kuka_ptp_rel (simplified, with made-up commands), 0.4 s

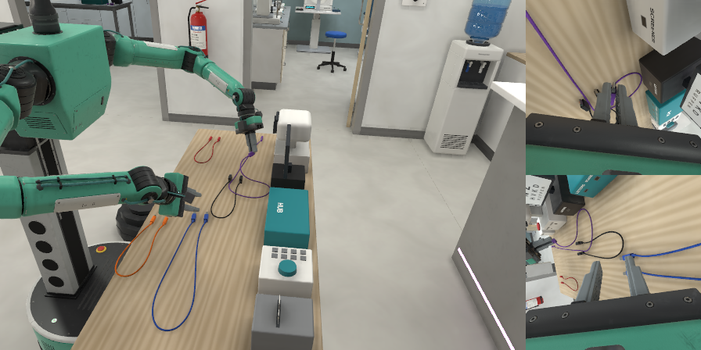R joints 65 75 -87 118 95 -27 41, 540 -261 954, 41 64 -64, -1 -70 -71, 32. L joints 71 47 -87 93 -90 48 -86, 663 174 910, 25 -50 -83, 74 -45 50, 8. Torso joints 684. Base. Camera 775 -1108 1573, -5 85 -52, 100 8 4

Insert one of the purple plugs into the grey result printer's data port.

R: PTP_REL {A1 -0.45, A2 -0.96, A3 -0.08, A4 -1.06, A5 -0.10, A6 0.38, A7 -0.32}
L: PTP_REL {A1 -1.16, A2 -10.42, A3 1.07, A4 -2.09, A5 1.41, A6 0.64, A7 -10.59}
L: GRIP(0.0)
